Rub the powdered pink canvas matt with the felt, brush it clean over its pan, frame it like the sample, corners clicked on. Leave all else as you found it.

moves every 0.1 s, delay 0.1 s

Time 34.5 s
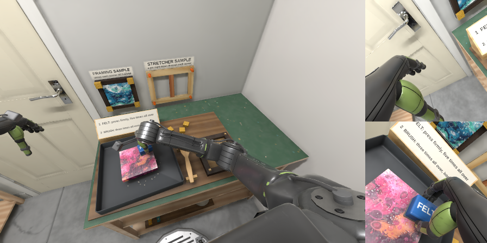C544 R452633348500600500448500586038t515518624i524572625m506572625r490543556l478542551e540603316 L360603332500600500535500406096t515512623i521394624m504394625r487393622l472396602e374575236

R476505490
R484505469
R498505457
R510506454
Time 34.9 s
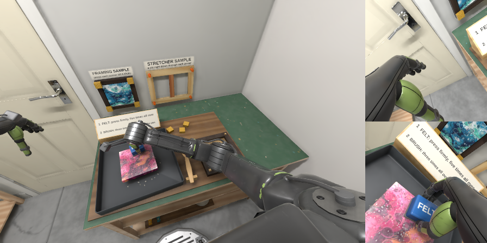C544 R446633335499600501448499586038t514519624i524572625m506573625r490543556l478542551e534605312 L360603332500600500535500406096t515512623i521394624m504394625r487393622l472396602e375575235

R518506456
R526506460
R532506466
R538506484
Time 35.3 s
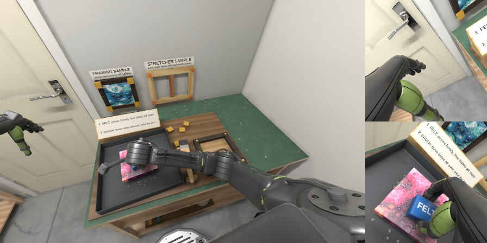C544 R455633322498600501448499586038t514519624i524572625m506573625r490543556l478542551e541611308 L360603332500600500535500406096t515512623i521394624m504394625r487393622l472396602e375575235

R539506504
R519506524
R496506537
R485506542
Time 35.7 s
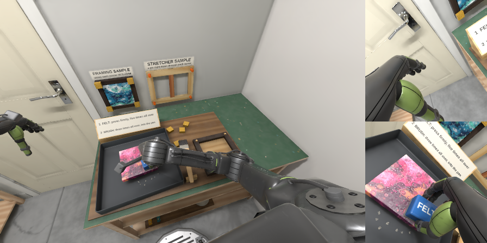C544 R461633330499600500448499586039t515518624i524572625m506572625r490543556l478542551e547610310 L360603332500600500535500406096t515512623i521394624m504394625r487393622l472396602e374575236

R484506542
R484506542
R484506538
R481506518
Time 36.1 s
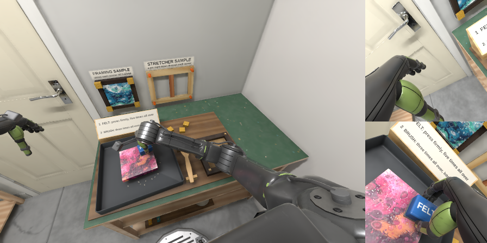C544 R452633348500600500448500586038t515518624i524572625m506572625r490543556l478542551e540605314 L360603332500600500535500406096t515512623i521394624m504394625r487393622l472396602e374575236

R478506495
R470506482
R464506480t507538487m500481493
R463506484
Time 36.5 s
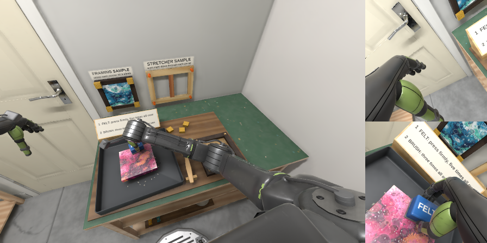C544 R437633343500600500448500586038t513519624i524572625m506573625r490543556l478542551e527603312 L360603332500600500535500406096t515512623i521394624m504394625r487393622l472396602e374575235

R469506486
R490506476
R511506463
R522506457
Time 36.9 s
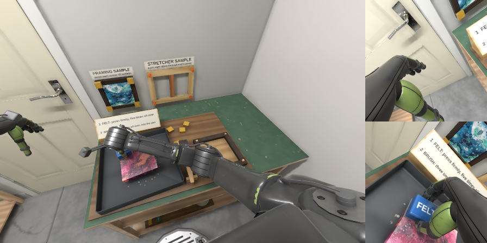C544 R435633331499600501448499586038t515519624i524572625m506572625r490543556l478542551e522605307 L360603332500600500535500406096t515512623i521394624m504394625r487393622l472396602e375575235

R523506456
R522506456
R524506459
R529507482
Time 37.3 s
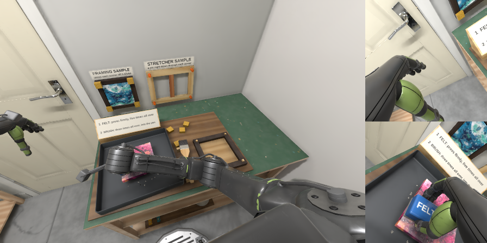C544 R443633315498600501448499586038t516519624i524572625m506572625r490543556l478542551e528612302 L360603332500600500535500406096t515512623i521394624m504394625r487393622l472396602e375575236

R531507508
R522506530
R509506538
R503506527
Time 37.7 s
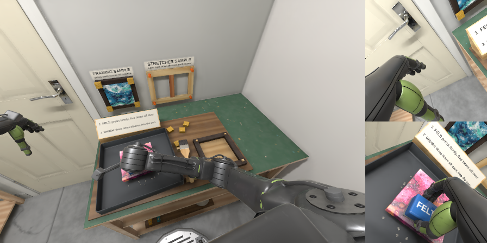C544 R449633327499600500448499586038t517518624i524572625m506572625r490543556l478542551e535612306 L360603332500600500535500406096t515512623i521394624m504394625r487393622l472396602e374575236

R503506510
hold
hold
R503498500 L509499500500503501500t500495501i500505501m500506500r500506500l500504502
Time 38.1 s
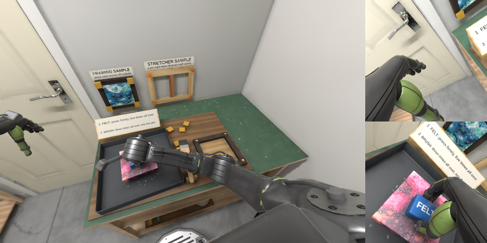C544 R449633327499600500448500586038t517518624i524572625m506572625r490543556l478542551e535611307 L360603332500600500535500406096t515512623i521394624m504394625r487393622l472396602e374575236

R505489502500501499500 L519501500500506501500t500489501i500512501m500512500r500512500l500509505
R512478509500505500500 L531503499500510500500t500488501i500514501m500512500r500512500l500508504
R522472516500510500500e505489513 L540504498500514500500t500487500i500512500m500512500r500512500l500506503
R533481523500514500500t502539487m500483494e518484521 L547504498500517500500t500488500i500511500m500512500r500512500l501508503
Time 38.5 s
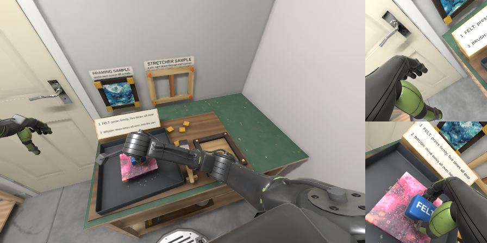C544 R456625332500600500458500591039t517518624i524572625m506572625r490543556l478542551e537609309 L374605331499600500518500402073t515497624i521410626m504409625r488408622l472405607e375577234

R540491530500516500500e529481524 L551505499500518499500t500488500i500511500m500512500r500512500l501508503
R543497533500517500500e530486516 L551506500500518500500t500488500i500511500m500512500r500512500l500510502
R542498533500518500500e526493507 L550506500500518500500t500495500i500501500m500501500r500505500l500508500
R542499532500518500500e523497503 L550506499499518499500t501483498i500507499m500503499r500505500l500508500
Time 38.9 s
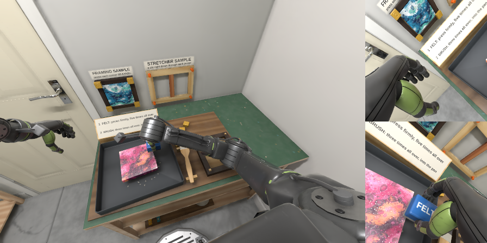C544 R471624345500600500479500598039t516518624i524572625m507572625r490543556l478542551e549603316 L393608331499600500493500400050t515486624i521421626m504420625r488420622l473416610e376580235

R542499532500518500500e522497502 L550506499500518499500t500497500i500503500m500504500l500503499
R542499532500518499500 L549505499500518500500t500496500i500505500m500503500l500503500
R543498532501518499500 L551505499500518500500t501485496i500511498m500508499
R543498532501517500500 L551505499500518500500t500503500i500499500m500501500
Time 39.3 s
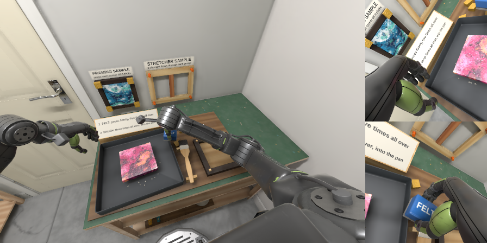C544 R489624360500600500507500600039t516518624i524572625m507572625r490543556l478542551e558602317 L415611331500600500466500406037t516477624i521426625m504423625r488423622l473420609e379584241

R543499532500517500500 L550506499500518500500i500497500
R543499532500518500500 L550506499500518499500
R542499532500518500500e513491504 L550506499500518499500
R542498532500518500500e511489505 L550506499500518500500
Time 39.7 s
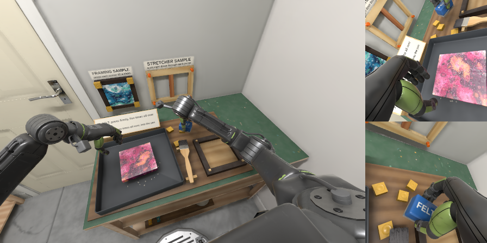C544 R507624375500600499533501594039t516519624i524572625m507572625r490543556l478542551e565599317 L437614331500600500442500419043t515482624i521424625m504424625r488423622l473421609e385588250

R541498532501517500500e508490505 L550506499500517500500
R541498531501517499500 L549506499500517500500
R541498531500518499500 L549506499500518500500
R541498531500518500500 L549505499500518499500
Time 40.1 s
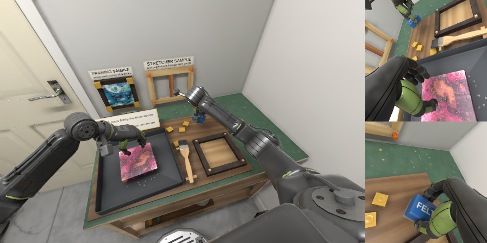C544 R526624389500600499558501582039t516519624i524572625m507572625r490543556l478542551e568595319 L459617331499600500422499438044t515482624i521424625m504424625r488423622l473421609e394590260

R540500531501517500500 L549505498500518499500
R537505528501516500500 L549506498500518500500
R531513523501514500500 L549506498501518500500
R520523515501509499500 L549506498501518499500
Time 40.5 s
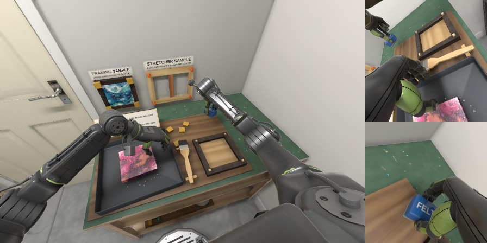C544 R542627402499600499576501565039t516519624i524572625m507572625r490543556l478542551e566591322 L480620330499600500408499462044t515482624i521424625m504424625r488423622l473421609e407592271

R509531506500504499500 L548506498500517499500
R502534500 L547508498500517499500
R499532498 L543512498500516500500
R499524498501500500500 L532520498500512500500
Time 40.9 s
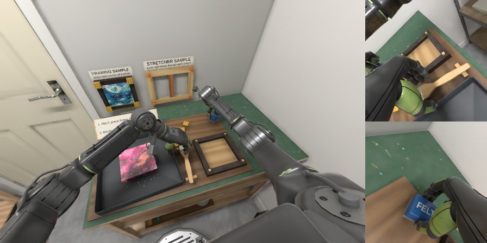C545 R544643404500600499578501563039t516519624i524572625m507572625r490543556l478542551e562594320 L503625330499600499401499489044t515482624i521424625m504424625r488423622l473421609e423592280

R499516498 L519527499501507499500e518506503
R499507499 L508525498501503499500
L501517498
L499508499
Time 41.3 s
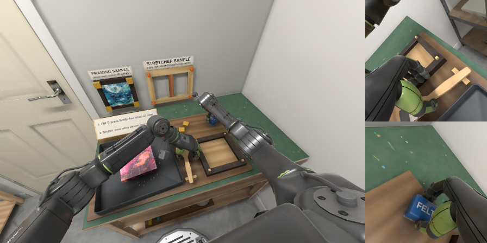C545 R544646404500600500578501563039t516519624i524572625m507572625r490543556l478542551e561596320 L506634330500600500400500494044t515482624i521424625m504424625r488423622l473421609e428595280

hold
R500498498
L500499498
Rt502530492i498485496m499486495 Lt500495500i500504500m500505500r500505500l500505500
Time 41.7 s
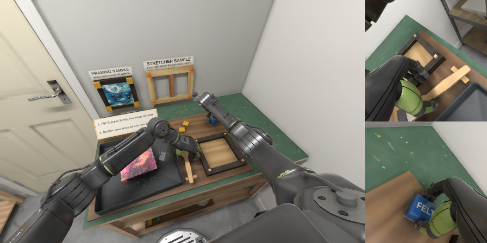C544 R544646404500600500578501563039t516519624i524572625m507572625r490543556l478542551e561596320 L506635330500600500400500493044t515482624i521424625m504424625r488423622l473421609e428595279

Rt501510499i499495499m499495499 L499503499
Rt500499500i500501500m500501500 L499508499i500504500m500505500r500505500l500505500
Rt500497500i500504500m500503500 L500511499500501500500t500496500i500504500m500505500r500505500l500505500
Rt500496499i500505500m501505500 L500512499i500504500m500505500r500505500l500505500
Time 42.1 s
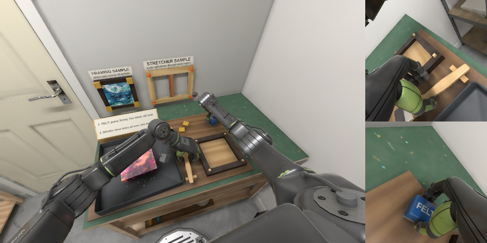C544 R544646404500600500578500563043t516516624i524574625m507574625r490543556l478542551e561596320 L506639330500600500400500494034t516477624i521428625m504429625r488429622l473427609e429596279

Rt500486500i500517500m500517500r500498504l501498503 L500511499t499497500i500504500m500505500r500505500l500505500
R500497499i500515500l501497504 L499508499t499497500i500504500m500505500r500505500l500505500
R500491499t499491500i500511500m499511500r500498507l500499504 Lt500497500i500504500m500505500r500505500l500505500
R500482498t499498500r500500504l501498503 L499500499t500496500i500504500m500505500r500505500l500505500
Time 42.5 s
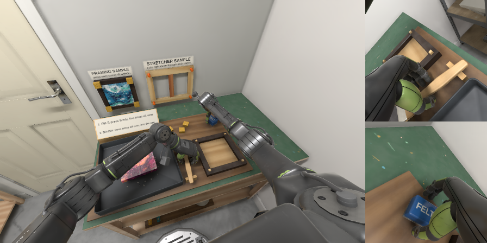C544 R544644404500600500578500563072t515503624i524590626m507590626r490541561l478540555e562595320 L507643330500600500400500494023t515474624i521434625m504437625r488436622l472434609e430598278

R500470498r500500502l501498503 Lt500496500i500504500m500505500r500505500l500505500
R501461497500499500500r500500502l501499503 L500499498t500496500i500504500m500505500r500505500l500505500
R505458489500494500500r500500502 Lt500501500i500504500m500501500r500505500l500505500
R511460480500490500500r500500502 Li500505500m500499500r500505500l500505500
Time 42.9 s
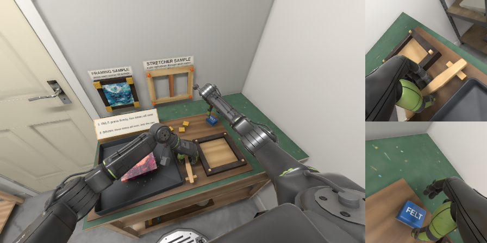C545 R546628401500600500574500567072t515503624i524590626m506590626r490541564l479539558e567593320 L507643330500600500400500494019t515473625i521438625m504440626r488442622l472440609e430598278

R516472473500486500500r500500502l500500501 Lt501491498i500503499m500503499r500503500l500503500
R518484469500484500500l500500501e546500479 Lt502475492i500509496m500507497r500501500
R519492467500483500500r500499501l500500501 L499499499t504462484i499515493m500511495r500505498
R519494467500482500500 Lt504462482i499519492m501511495r501506497
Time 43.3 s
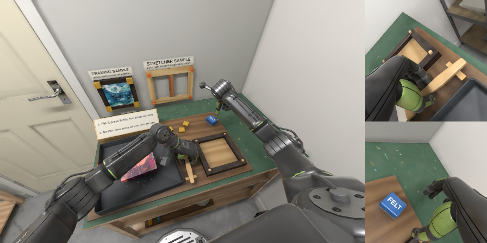C544 R553622390500600500559500581072t515503624i524590626m506590626r490541566l478539559e586593312 L506643330500600500400500494015t516469624i521438625m504440625r487443622l472442609e429598278

R517496469500483500500 Lt504464483i499520492m501512495r501507497
R514495472500486500500
R511496479500490500500 Li499521492r501505498
R507497487499493500500 Lt501464483
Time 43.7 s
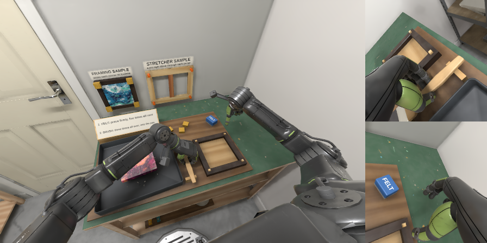C544 R560621379500600501540499592072t515503624i524590626m506590626r490540566l478539559e602589301 L506643331500600500400500494014t518469624i520437625m504441625r488444621l472442609e429598278

R502498494
R500499497500499500500
hold
hold
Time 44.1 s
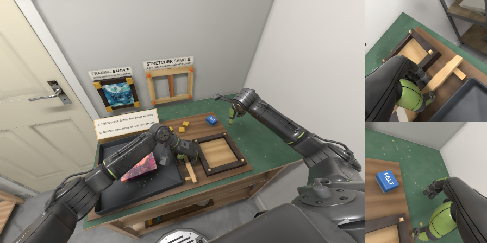C544 R560621377500600500537500593072t515503624i524590626m506590626r490540566l478539559e604588299 L506643331500600500400500494014t517468624i519437625m504441625r488444621l472442609e429598278

Lt500465483i501522491r500504498
hold
R499498499 L499499498
R498498499 L498499498
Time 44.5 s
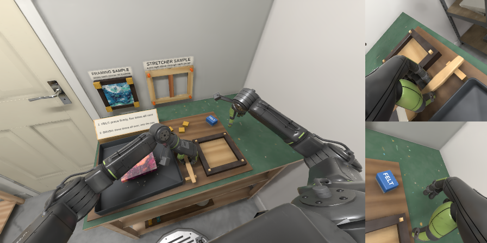C544 R560621377500600500537500593072t515503624i524590626m506590626r490540566l478539559e604588300 L506643330500600500400500494015t517469624i522437625m504441625r488444621l472442609e429598278

hold
Lt499465483i498521491
hold
hold
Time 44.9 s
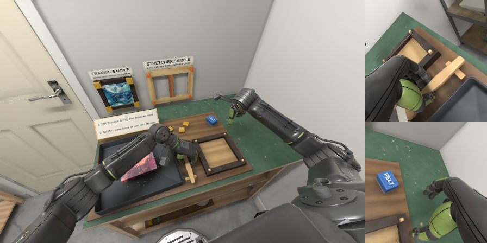C544 R560621377500600500537500593072t515503624i524590626m506590626r490540566l478539559e604588300 L506643330500600500400500494015t516469624i520438625m504440626r488443621l472442609e429598278

Lt500465484i500516494m501512494l500490500
Ll499486502
Ll500485501
Ll502488500
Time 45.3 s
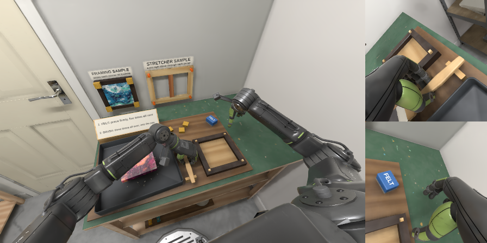C544 R560621377500600500537500593072t515503624i524590626m506590626r490540566l478539559e604588300 L506643330500600500400500494015t516468624i521437625m505440625r487443622l472428611e429598278

Ll503489499
hold
Lm500513494l501495500
Ll500496500
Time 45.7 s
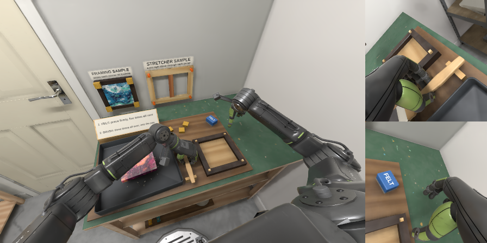C544 R560621377500600500537500593072t515503624i524590626m506590626r490540566l478539559e604588300 L506643330500600500400500494015t516469624i521437625m505440625r488443622l474419610e429598278

hold
hold
L500491499
L500482499500499500500
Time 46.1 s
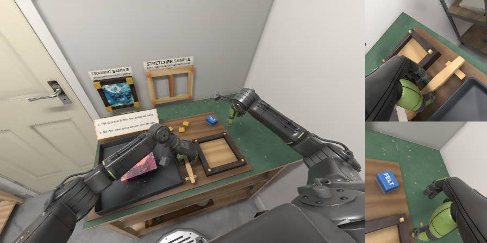C544 R560621377500600500537500593072t515503624i524590626m506590626r490540566l478539559e604588300 L506641330500600500400500494015t516469624i521437625m505440625r488443622l473416610e429598278

L499472500499496499500
L497467500499493497500
L496472501498489496500
L495481502497486495500
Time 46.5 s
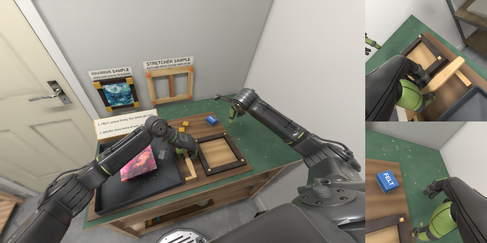C544 R560621377500600500537500593072t515503624i524590626m506590626r490540566l478539559e604588300 L505629331505600498402504481015t516469624i521437625m505440625r488443622l473416610e425595279

L495487503497484494500
L495489502497483493500
L494491503497483493500
L494492502497484494500
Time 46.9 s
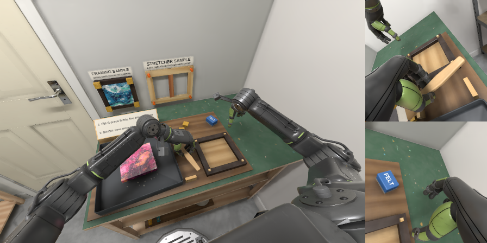C544 R560621377500600500537500593072t515503624i524590626m506590626r490540566l478539559e604588300 L504625333515599495409511459015t516469624i521437625m505440625r488443622l473416610e421598275

L495493502497484494500
L495493502497483494500
L494494502496483494500
L495494502497484494500
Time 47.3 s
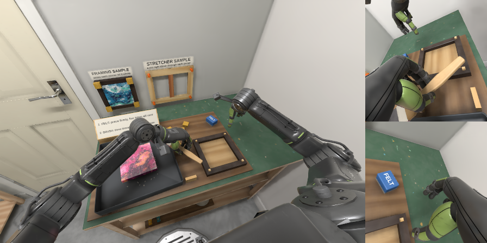C544 R560621377500600500537500593072t515503624i524590626m506590626r490540566l478539559e604588300 L502622334525597495424516437015t516469624i521437625m505440625r488443622l473416610e418601271

L495495502497484494500
L495494502497484494500
L495494502497484494500
L494494502497483494500
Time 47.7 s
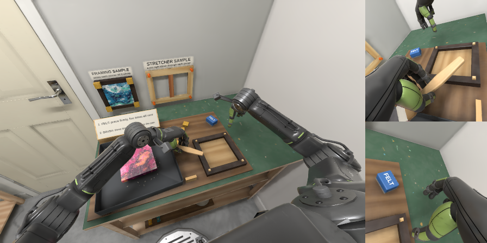C544 R560621377500600500537500593072t515503624i524590626m506590626r490540566l478539559e604588300 L500620336536593498446519418015t516469624i521437625m505440625r488443622l473416610e417605267

L494494502497483494500
L495495501497484494500e502508493
L495495501497484494500
L495495501497483494500
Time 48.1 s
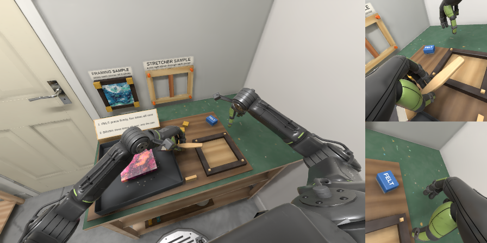C544 R560621377500600500537500593072t515503624i524590626m506590626r490540566l478539559e604588300 L498618337543590503468519407015t516469624i521437625m505440625r488443622l473416610e418609263

L496494501497484494500
L495494502497484494500
L495494501497484494500
L495494501497484494500
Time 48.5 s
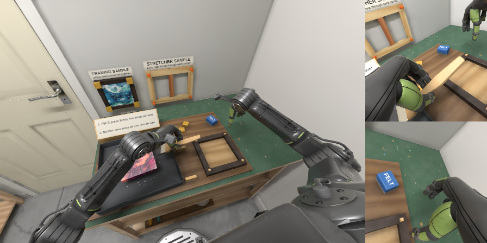C544 R560621377500600500537500593072t515503624i524590626m506590626r490540566l478539559e604588300 L496615339551585512497516401015t516469624i521437625m505440625r488443622l473416610e422614260

L495495501497483494500
L496495501497484494500
L496494501497485495500e507501501
L496495501497486495500e500497505
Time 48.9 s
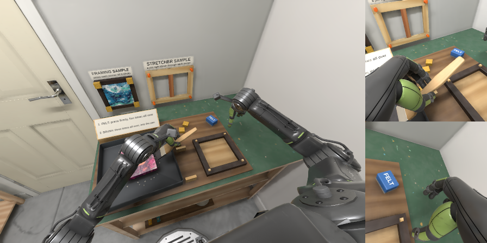C544 R560621378500600500537500593072t515503624i524590626m506590626r490540566l478539559e604588300 L495613340554581520522510403015t516469624i521437625m505440625r488443622l473416610e427617258

L497496501498490496500e501498504
L498497500499494498500e504500502
hold
L500499498500499500500
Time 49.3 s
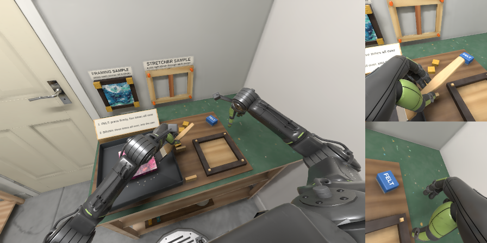C544 R560621378500600500537500593072t515503624i524590626m506590626r490540566l478539559e604588300 L494612341555580524530508405015t516469624i521437625m505440625r488443622l473416610e427616259

hold
hold
L497509489504503502500
L494520481507506503500
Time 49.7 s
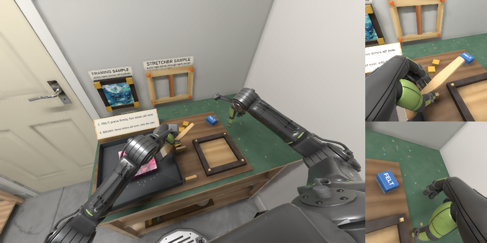C544 R560621377500600500537500593072t515503624i524590626m506590626r490540566l478539559e604588300 L494614339554580525528510405015t516469624i521437625m505440625r488443622l473416610e426617256

L487523482505504502500
L480521486
L470514486
L460505483e465494475
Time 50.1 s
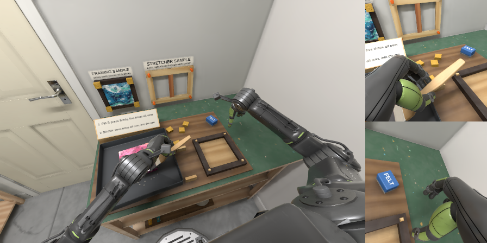C544 R560621378500600500537500593072t515503624i524590626m506590626r490540566l478539559e604588300 L483623332554580526525515404015t517469624i521437625m505441625r488444621l473416610e417620244

L456500482
L456499481
L456499481
L463499485
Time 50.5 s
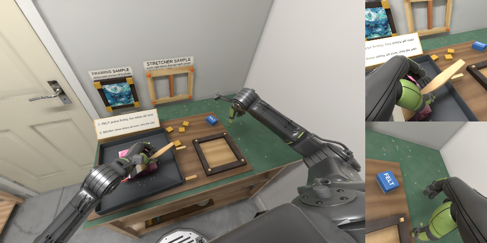C544 R560621378500600500537500593072t515503624i524590626m506590626r490540566l478539559e604588300 L464623324553580526525515404015t517468624i521437625m505441625r488444621l473416610e401615232

L495500498499501499500
L530500513
L548499520e537515536
L552499520e541512535
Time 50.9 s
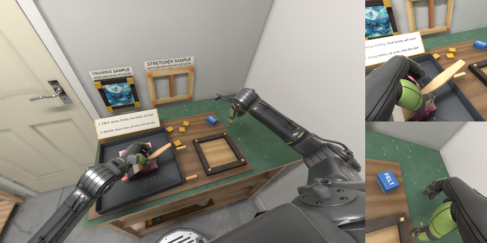C544 R561621378500600500537500593072t515503624i524590626m506590626r490540566l478539559e604588300 L474623329554580525524513404015t517469624i521437625m505441625r488444621l473416610e407617238

L550499519e542509532
L549499519e543506530
L548499518e543503528
L543496519e539499526
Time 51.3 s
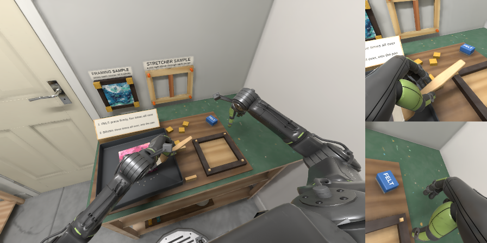C544 R560621378500600500537500593072t515503624i524590626m506590626r490540566l478539559e604588300 L496623338554581525524513404015t517469624i521437625m505441625r488444621l473416610e425620252

L518486522e520491524
L489476523e498485521
L467484517e481489509
R498499498 L459499507501499500500e474496495
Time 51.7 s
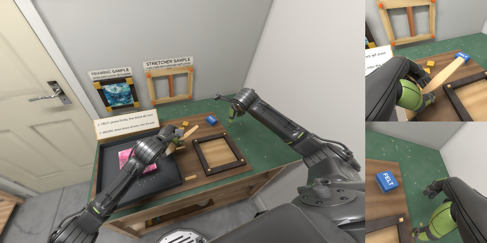C544 R560621377500600500537500593072t515503624i524590626m506590626r490540566l478539559e603588300 L492618347554580525524513404015t516469624i521437625m505440625r488443621l473416610e426615259

L465511498
L473517491501500500500
L470514486
L461505483
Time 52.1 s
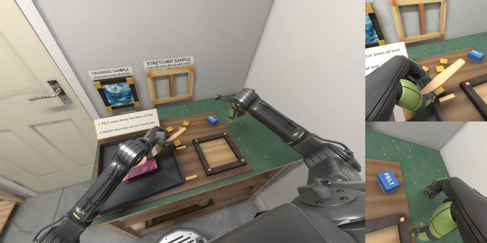C544 R560621377500600500537500593072t515503624i524590626m506590626r490540566l478539559e604588300 L481623344554580526525514404015t517469624i521437625m505441625r488444621l473416610e416617251

L456500481
L455499481
L456499482e465487474
L463499485499500499500
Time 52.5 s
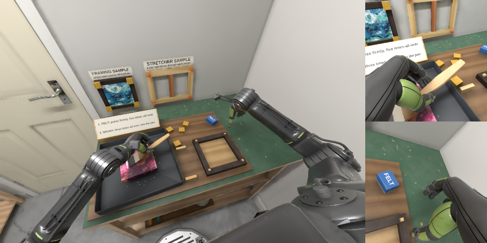C544 R560621378500600500537500593072t515503624i524590626m506590626r490540566l478539559e604588300 L459623336553580526525514404015t517469624i521437625m505441625r488444621l473416610e402613239

L495499498
L531500512
L549500519
L552499521
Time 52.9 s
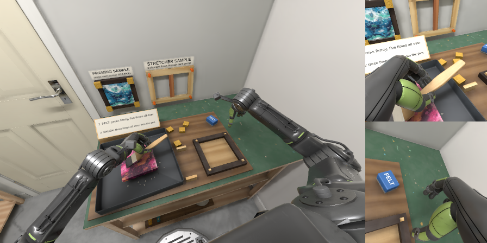C544 R561621378500600500537500593072t515503624i524590626m506590626r490540566l478539559e604588300 L469623340554580525525513404015t517469624i521437625m505441625r488444621l473416610e408615245

L550499520
L549499518
L548499518e538498527
L542497519500500499500
